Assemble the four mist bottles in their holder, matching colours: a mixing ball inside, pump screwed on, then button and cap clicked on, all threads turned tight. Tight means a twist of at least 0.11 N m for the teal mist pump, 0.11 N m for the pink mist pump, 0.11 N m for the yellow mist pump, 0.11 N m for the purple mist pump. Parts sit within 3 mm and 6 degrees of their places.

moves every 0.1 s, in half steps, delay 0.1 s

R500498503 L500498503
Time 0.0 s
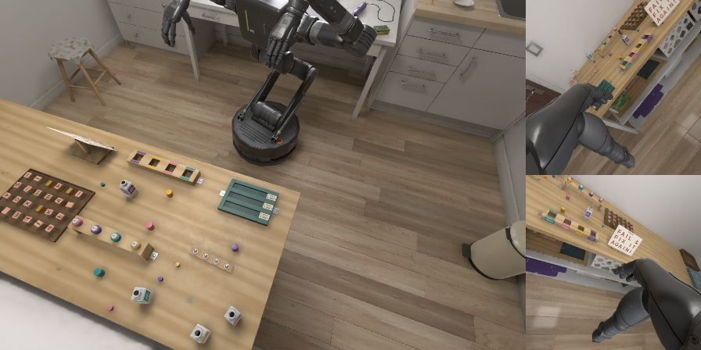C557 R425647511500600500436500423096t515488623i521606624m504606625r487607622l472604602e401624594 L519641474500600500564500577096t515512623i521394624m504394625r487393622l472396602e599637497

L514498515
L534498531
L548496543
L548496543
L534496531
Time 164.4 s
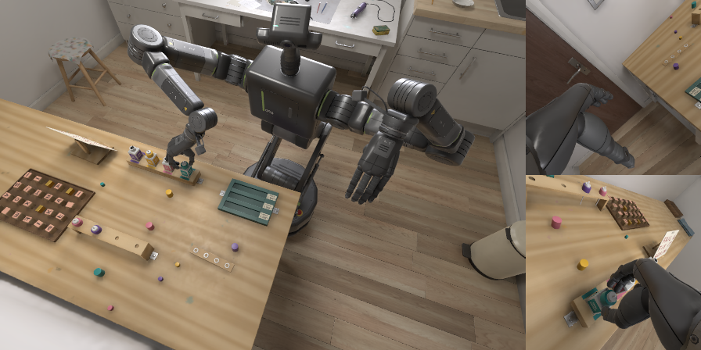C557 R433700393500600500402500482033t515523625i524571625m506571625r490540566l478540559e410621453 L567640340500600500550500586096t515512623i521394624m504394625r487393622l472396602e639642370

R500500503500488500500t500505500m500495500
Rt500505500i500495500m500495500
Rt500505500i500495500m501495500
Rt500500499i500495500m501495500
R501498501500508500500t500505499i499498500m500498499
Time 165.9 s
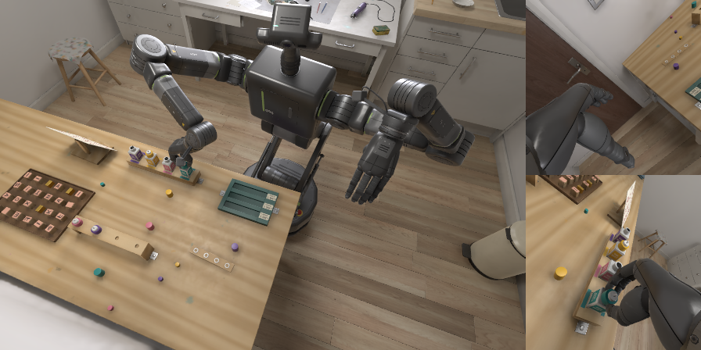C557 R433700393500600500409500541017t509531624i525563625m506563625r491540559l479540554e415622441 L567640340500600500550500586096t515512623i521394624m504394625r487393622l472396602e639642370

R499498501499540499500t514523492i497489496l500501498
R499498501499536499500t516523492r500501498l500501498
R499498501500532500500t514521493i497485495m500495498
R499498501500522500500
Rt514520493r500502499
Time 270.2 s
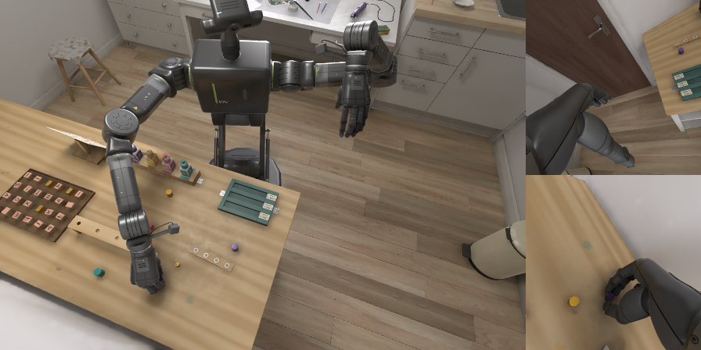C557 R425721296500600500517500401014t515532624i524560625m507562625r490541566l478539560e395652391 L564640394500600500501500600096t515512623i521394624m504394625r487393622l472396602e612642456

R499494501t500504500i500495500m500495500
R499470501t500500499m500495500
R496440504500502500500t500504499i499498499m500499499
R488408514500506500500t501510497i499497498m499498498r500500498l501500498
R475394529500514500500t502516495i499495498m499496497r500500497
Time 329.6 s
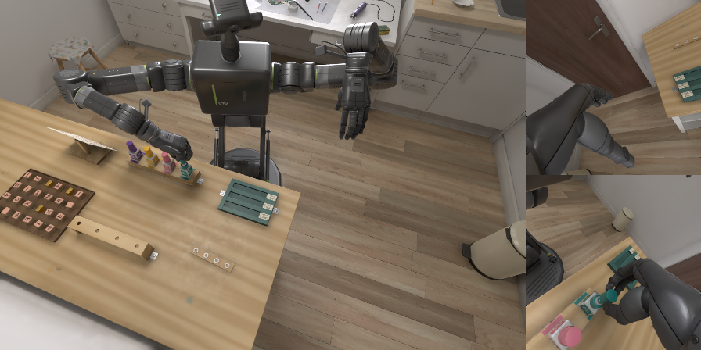C557 R433689393500600500600500499015t515532624i524563625m506560625r490543556l478542551e347648435 L564640392500600500502500600096t515512623i521394624m504394625r487393622l472396602e612642453

R500520500
R500518500
R500516500
hold
R499502501
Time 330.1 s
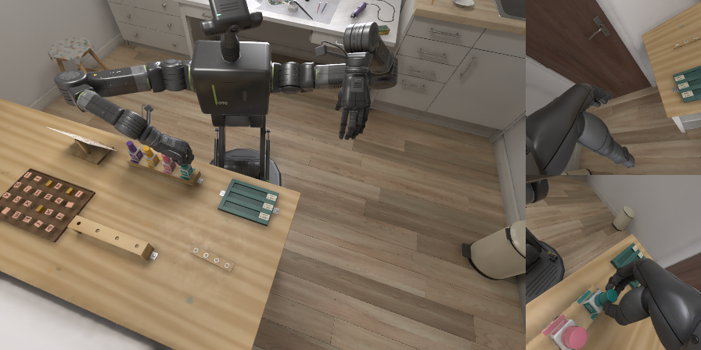C557 R433694393500600500600500499015t515532624i524563625m506560625r490543556l478542551e346650435 L564640392500600500502500600096t515512623i521394624m504394625r487393622l472396602e612642453

hold
hold
hold
Rt501507498i499496499m500497499
Rt501500500i500499500m500499500
Rt500499500i500501500m500501500
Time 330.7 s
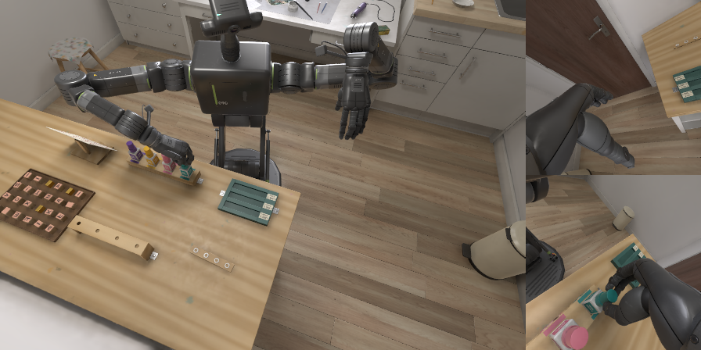C557 R433695393500600500600500499016t515531624i524563625m507560625r490543556l478542551e346650435 L564640392500600500501500600096t515512623i521394624m504394625r487393622l472396602e612642453

Rt500499500i500502500m500502500
Rt500499500i500503500m500503500
Rt500498500i500503500m500503500
Rt500495500i500505500m500508500r500500503l500498503
Rr500499504l500499503
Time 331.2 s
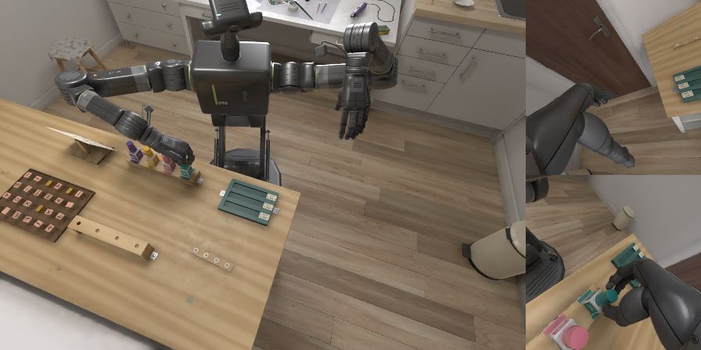C557 R433695393500600500600500499023t515528624i524566625m507564625r490543556l478542551e346650435 L564640392500600500501500600096t515512623i521394624m504394625r487393622l472396602e612642453

Rr500498507l501498506
Rm500501500l501500504
R500486500r499501503l500500503
R503462500i499500500r500500502l500500502
R515456502r500500502
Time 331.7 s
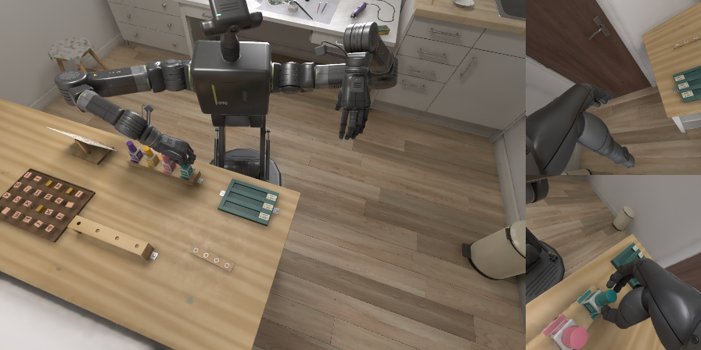C557 R433693393500600500600500499031t515524624i524570625m507570625r490542563l478540557e346650435 L564640392500600500502500600096t515512623i521394624m504394625r487393622l472396602e612642453

R535472503500500503500r500499502
R540492502501500504500l500500501e520474463
R524506500r500499501e515482478
R506512500e506496495
R499518501l501499501e497510500
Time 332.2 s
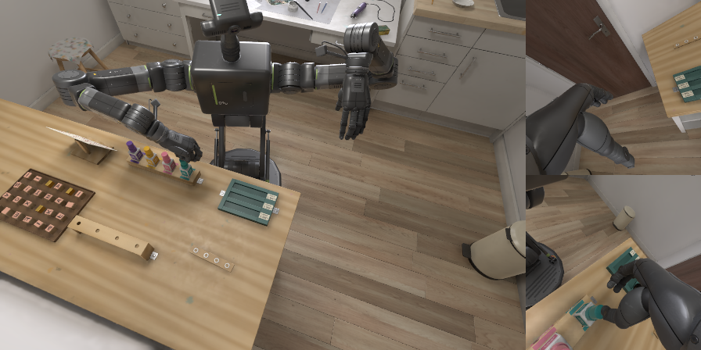C557 R439689393498600500600502499031t515524624i523570625m507570625r490540566l478540559e350645429 L564640391500600500501500600096t515512623i521394624m504394625r487393622l472396602e612642453

R497518503
R497526503t499500500
R499528501
Rt499499501
R497518500
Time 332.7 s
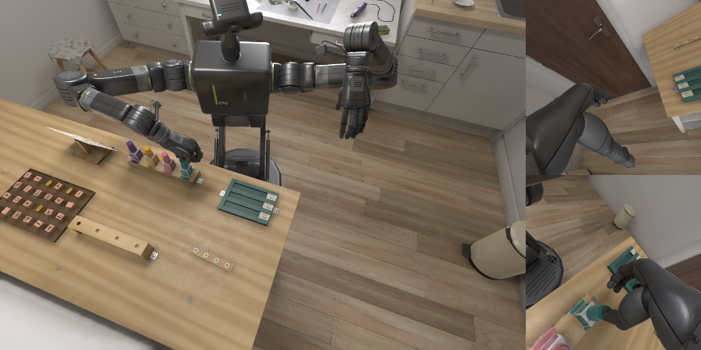C557 R440691393497600499600503498031t515524623i523570625m507570625r490540566l479539560e350646429 L564640392500600500502500600096t515512623i521394624m504394625r487393622l472396602e612642452

R497502500
R497486500t501500502
R497474500
R496472501
R497482503t500501499
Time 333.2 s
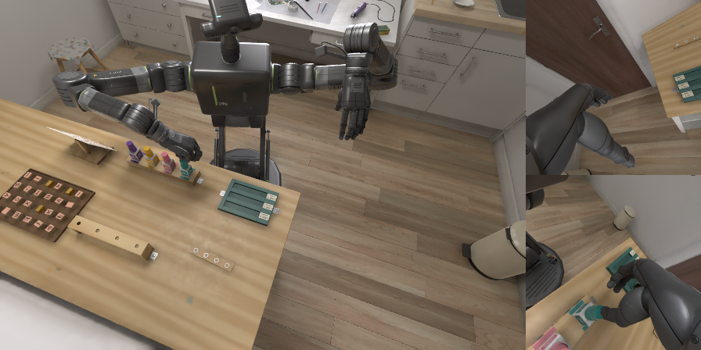C557 R439688393497600500600503499032t515523625i523570625m507570625r490540566l479539560e350645429 L564641391500600500501500600096t515512623i521394624m504394625r487393622l472396602e612643452

hold
Rt500500499
hold
R500496500t500497500i500503500m500503500
R499476501t500492500i500508500m500508500
R496454501t500488500i500512500m500512500
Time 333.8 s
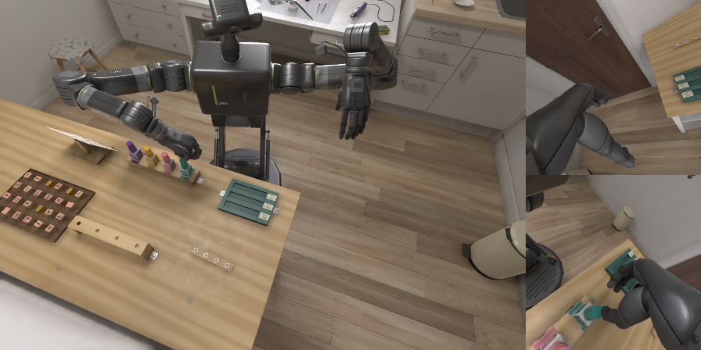C557 R439686393498600500600502499034t515523624i523571625m507571625r490540566l479539560e350645429 L564640392500600500502500600096t515512623i521394624m504394625r487393622l472396602e612642452

R484434501i500509500m500509500e500476511
R474428502500500497500t500495500
R469436502
R472454502500500497500
R482474501
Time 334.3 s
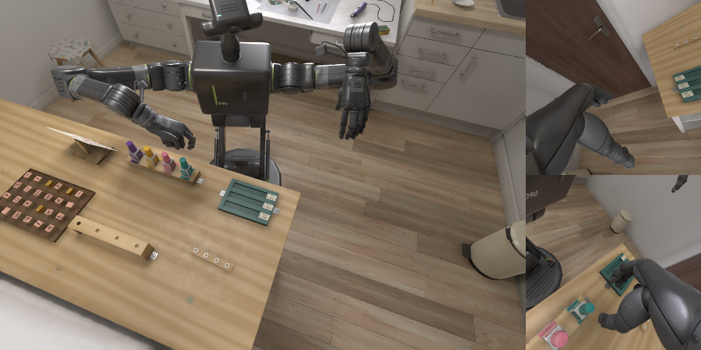C557 R435671393499600500600501499055t515512624i523582625m507582626r490540566l479539560e349641432 L564640392500600500502500600096t515512623i521394624m504394625r487393622l472396602e612642452

R492490500
hold
hold
hold
hold
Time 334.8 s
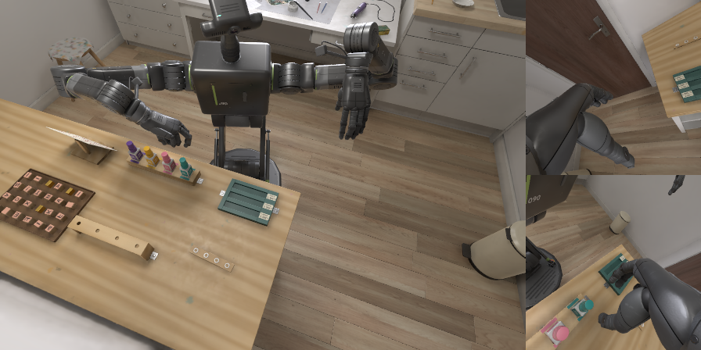C557 R433669393500600500600500499055t515512624i523582625m507582626r490540566l479539560e349641433 L564640392500600500501500600096t515512623i521394624m504394625r487393622l472396602e612642452

hold
hold
hold
hold
hold
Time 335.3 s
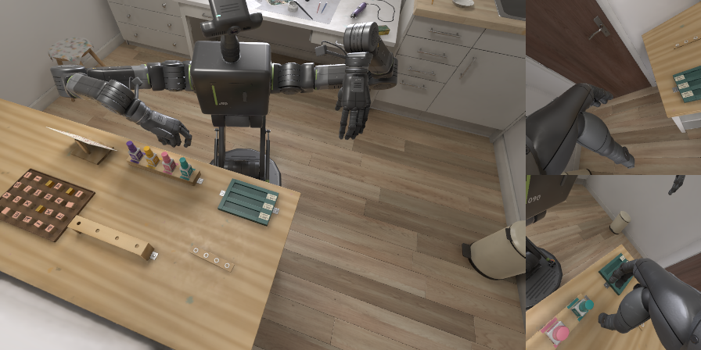C557 R433669393500600500600500499055t515512624i523582625m507582626r490540566l479539560e349641433 L564640392500600500501500600096t515512623i521394624m504394625r487393622l472396602e612642452

done
